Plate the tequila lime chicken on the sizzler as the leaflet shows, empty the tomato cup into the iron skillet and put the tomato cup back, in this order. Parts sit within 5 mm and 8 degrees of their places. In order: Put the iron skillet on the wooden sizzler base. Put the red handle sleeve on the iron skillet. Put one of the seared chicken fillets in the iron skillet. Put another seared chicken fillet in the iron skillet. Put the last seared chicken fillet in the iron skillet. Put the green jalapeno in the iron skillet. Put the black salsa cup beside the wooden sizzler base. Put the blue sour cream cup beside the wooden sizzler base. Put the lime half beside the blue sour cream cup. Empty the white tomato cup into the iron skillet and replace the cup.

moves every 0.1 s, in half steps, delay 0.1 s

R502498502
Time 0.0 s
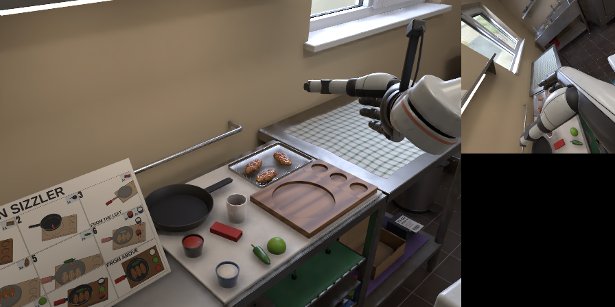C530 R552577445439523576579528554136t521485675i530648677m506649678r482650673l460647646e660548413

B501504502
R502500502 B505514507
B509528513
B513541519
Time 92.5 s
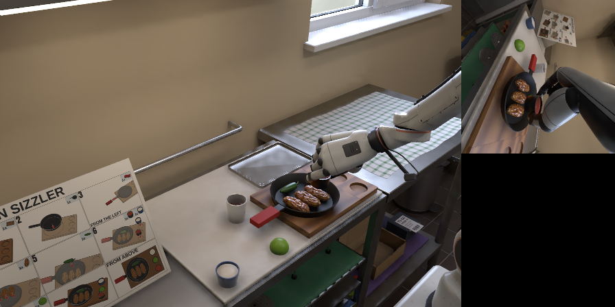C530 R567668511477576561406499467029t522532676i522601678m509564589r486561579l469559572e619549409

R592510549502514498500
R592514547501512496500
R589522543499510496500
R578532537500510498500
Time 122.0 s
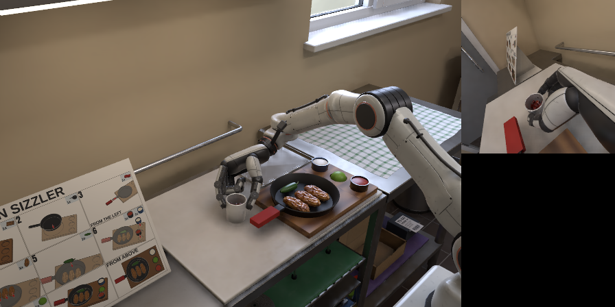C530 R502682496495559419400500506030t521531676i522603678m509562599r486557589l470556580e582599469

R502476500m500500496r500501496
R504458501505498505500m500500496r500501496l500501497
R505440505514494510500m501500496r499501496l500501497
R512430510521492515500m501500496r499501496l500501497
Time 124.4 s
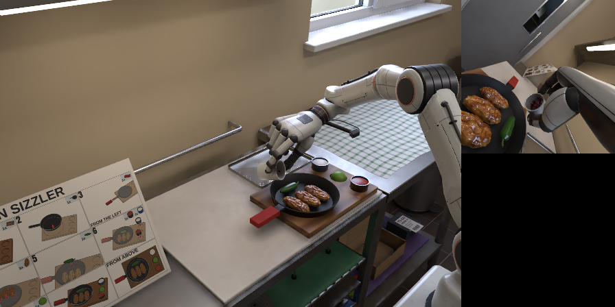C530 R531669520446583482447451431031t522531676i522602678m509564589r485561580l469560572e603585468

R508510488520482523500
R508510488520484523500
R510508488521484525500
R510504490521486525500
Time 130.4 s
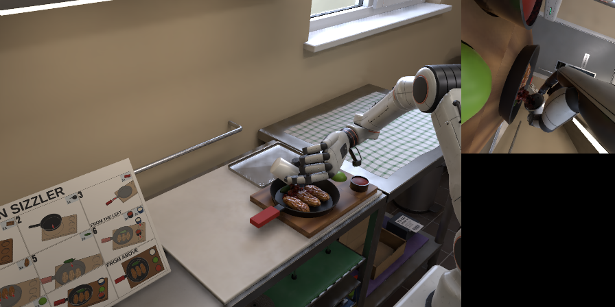C530 R541671520405531505494495400030t522532676i522602678m509564589r485561580l469560572e612584469

R491498485520506498500
R491498485518504499500
R493498485516502499500
R494498487514502500500
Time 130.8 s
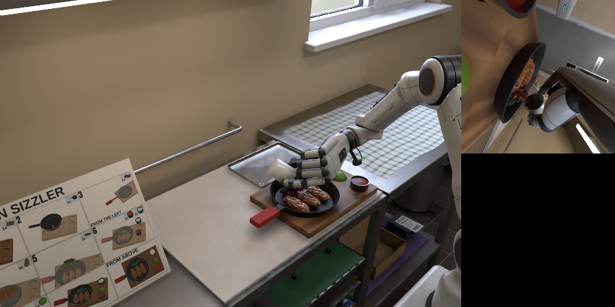C530 R538671517405529512490509401030t522532676i522602678m509564589r485561580l469560572e612577464

R494498487514502502500
R493498485514502502500
R493498485513502502500
R493498485513502502500
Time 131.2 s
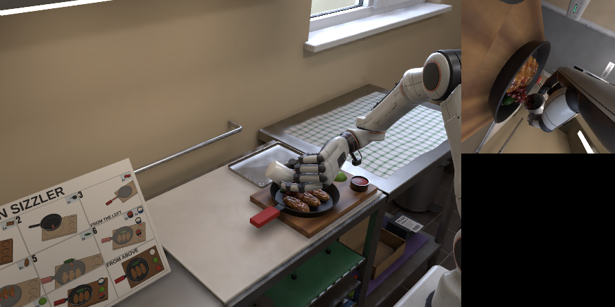C530 R537671515405526517488520403030t522532676i522602678m509564589r485561580l469560572e612573460

R495500485513502502500
R495500485513500502500
R495500485513500502500
R496498487511502502500
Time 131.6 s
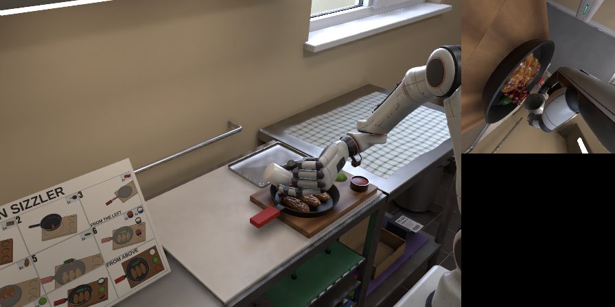C530 R535672512405523521487529405030t522532676i522602678m509564589r485561580l469560572e612570457

R499498492
hold
hold
hold
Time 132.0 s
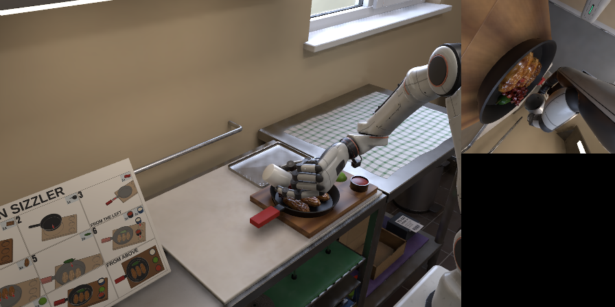C530 R535672512405522522486531406030t522532676i522602678m509564589r485561580l469560572e612569456

R499496496495502497500
R497492496488506492500
R497490496479510487500
R497490496475514482500
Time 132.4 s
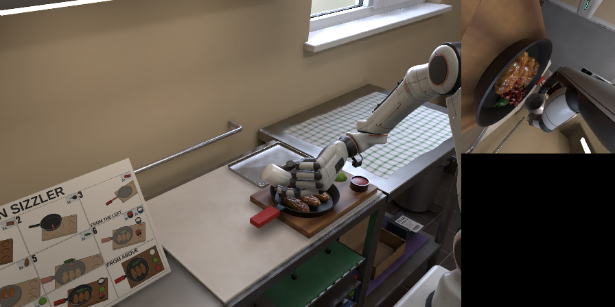C530 R534671511407529524483523404030t522532676i522602678m509564589r485561580l469560572e611568454

R495488497474514480500
R495486497473514483500
R496488499473514483500
R496488501472514481500
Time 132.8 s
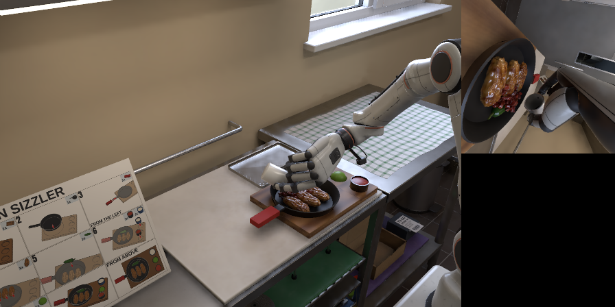C530 R534670511416548525475506403030t522532676i522602678m509564589r485561580l469560572e610566451

R494488499472514481500
R494490499473514483500
R496490501473514483500
R496488501473514483500
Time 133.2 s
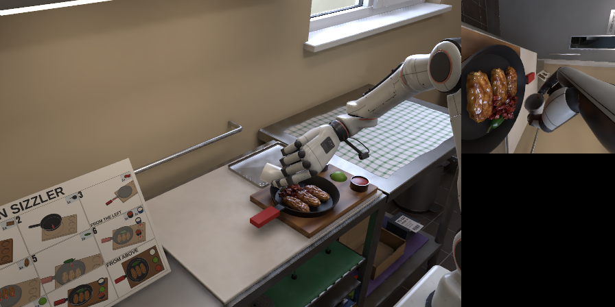C530 R533669511427565521464490407030t522532676i522602678m509564589r485561580l469560572e609565450

R494488499473516483500
R494490499472516481500
R496490501472514481500
R496490501473514483500
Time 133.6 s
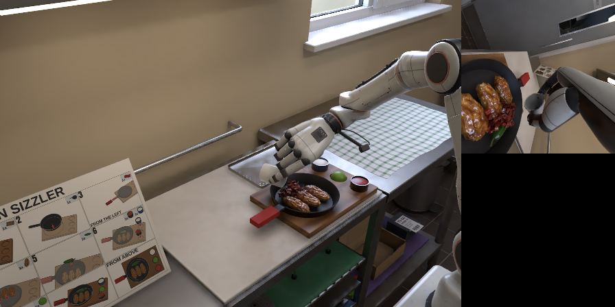C530 R532668511440579513451477416030t522532676i522602678m509564589r485561580l469560572e607566450

R494490501475514482500
R494492503475514482500
R494492503473516483500
R494492503472516481500
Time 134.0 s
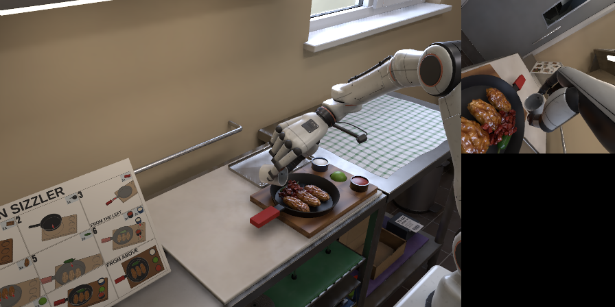C530 R532667512453588501438468428031t522532676i522602678m509564589r485561580l469560572e605568453

R494492501472514481500
R494494501473514483500
R494492503473516483500
R492492503473516483500
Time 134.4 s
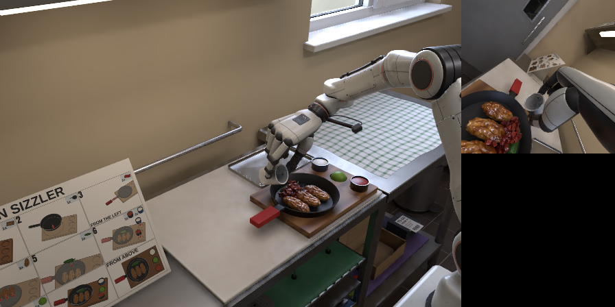C530 R531666512467593485426464443031t522531676i522602678m509564589r485561580l469560572e603572456

R492494503475514482500
R494496503474514480500
R494496503472516481500
R494498503473516483500
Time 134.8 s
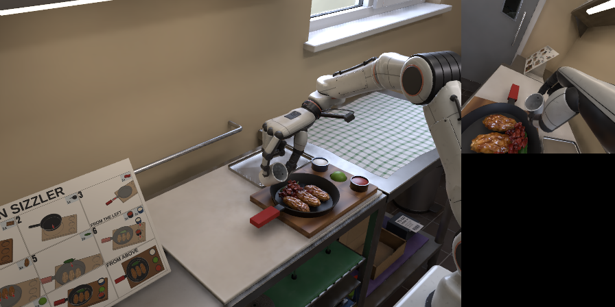C530 R530665512478592468415466460031t522532676i522602678m509564589r485561580l469560572e600576460

R494498503473514483500
R492498503472514481500
R492500503472516481500
R494500503472516481500
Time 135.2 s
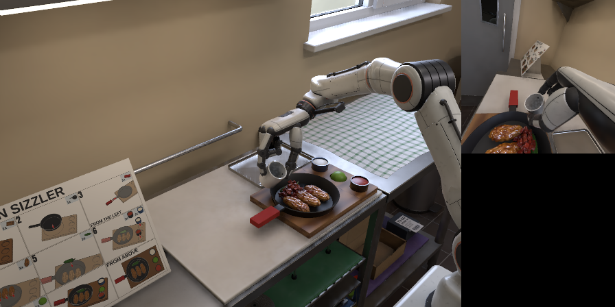C530 R529665512487586450407473477031t522532676i522602678m509564589r485561580l469560572e598582465

R494500503472514481500
R494502501473514483500
R494502501473516483500
R496502503472516481500
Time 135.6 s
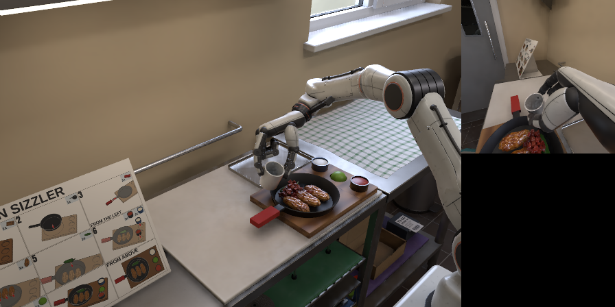C530 R528665512493575434402483492031t522532676i522602678m509564589r485561580l469560572e596589469

R494502503474514480500
R496504501475514482500
R496502501479512485500
R498500500484508491500
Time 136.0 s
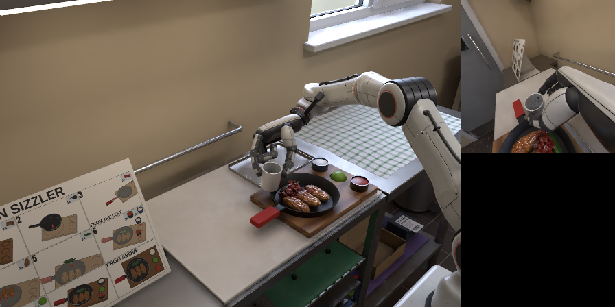C530 R527665512495561421400497504030t522532676i522602678m509564589r485561580l469560572e596595473

R500498498493504495500
R502498498
R502498498500500500500
hold
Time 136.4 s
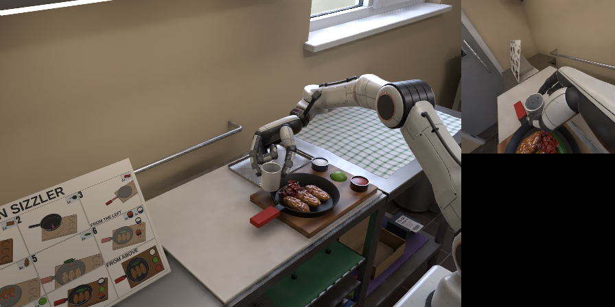C530 R526665512495559419400500506030t522532676i522602678m509564589r485561580l469560572e595596473

hold
R510500500502500502500
R521504502505500505500
R531510505501500508500
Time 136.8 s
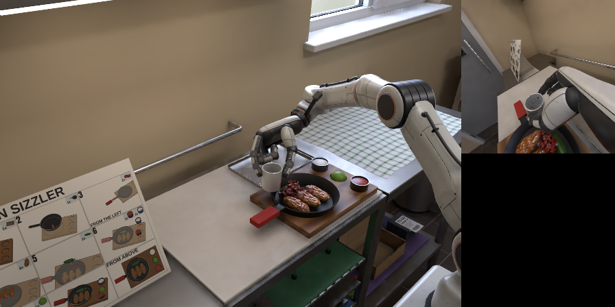C530 R528666512494560420400498506030t522532676i522602678m509564589r485561580l469560572e597595473

R534514508497500509500
R532514511495500507500
R528508511
R526504510
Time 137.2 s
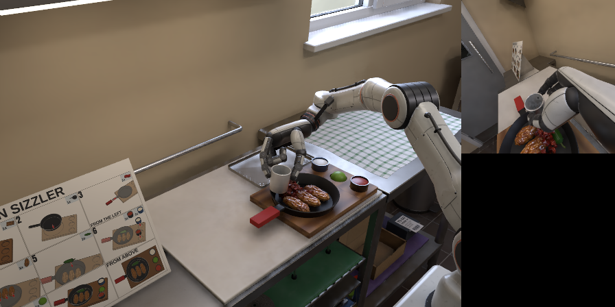C530 R535669515491558419400493506031t522532676i522602678m509564589r485561580l469560572e600598476

R520498509
R519498507
R520498509
R520498511
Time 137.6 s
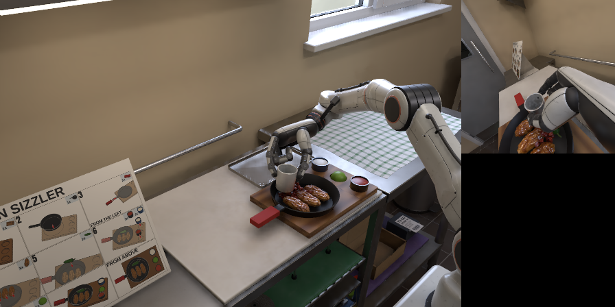C530 R539669517491558419400493507030t522532676i522602678m509564589r485561580l469560572e602599477

R518498509
R518498509
R520498509
R520498509
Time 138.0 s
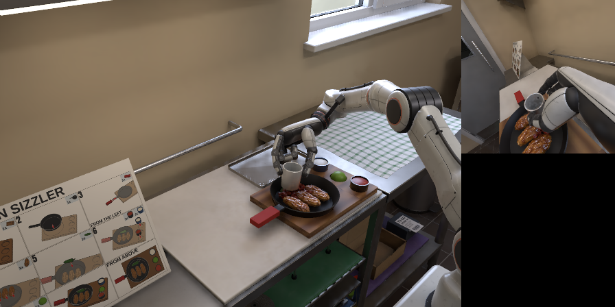C530 R544669520491558419400493506030t522532676i522602678m509564589r485561580l469560572e604601478

R517498507
R511496504
R506494501
R499486496
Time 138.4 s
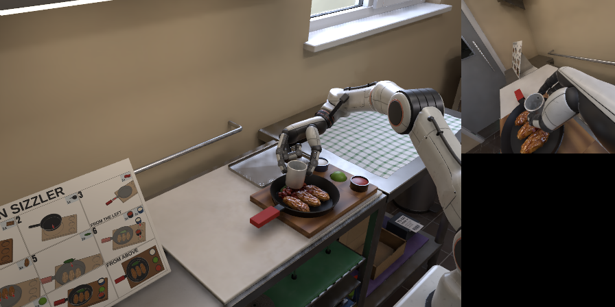C530 R546669521491558419400493506030t522532676i522602678m509564589r485561580l469560572e605603479

R490480490
R471478477502500498500
R452480468503500495500
R428484458505500493500
